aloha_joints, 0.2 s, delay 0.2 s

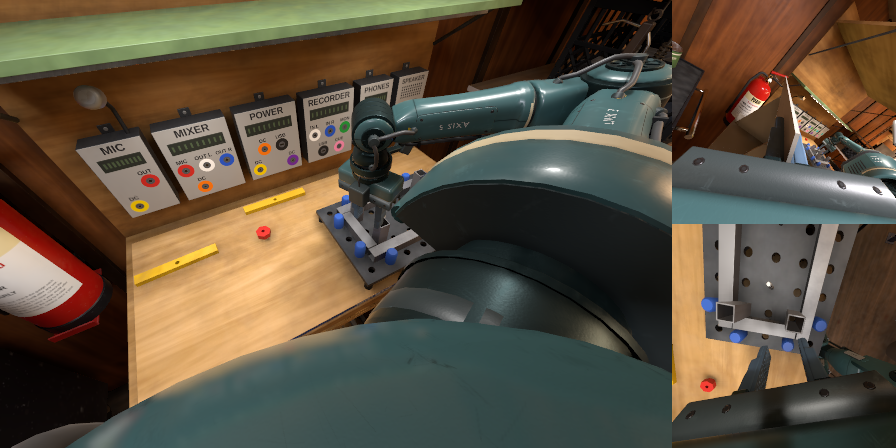R joints 71 96 -82 134 -99 85 125, 280 -388 151, -1 -9 -100, -100 -6 2, 40. L joints 49 124 -77 88 26 84 98, 293 539 408, 70 -71 -1, -62 -62 48, 3. Torso joints 465. Base. Head -49 48. Camera 81 -59 551, 44 -50 -74, -75 -66 0
[0.862, 2.163, -1.349, 1.530, 0.449, 1.457, 1.719, 0.03, 1.246, 1.674, -1.431, 2.338, -1.735, 1.481, 2.187, 0.36, 0.465, 0.000, 0.000, 0.000, -0.850, 0.840]

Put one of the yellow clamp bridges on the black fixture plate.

[0.867, 2.160, -1.355, 1.531, 0.459, 1.460, 1.717, 0.00, 1.250, 1.373, -1.451, 2.237, -1.734, 1.375, 1.875, 0.36, 0.465, 0.000, 0.000, 0.000, -0.849, 0.840]
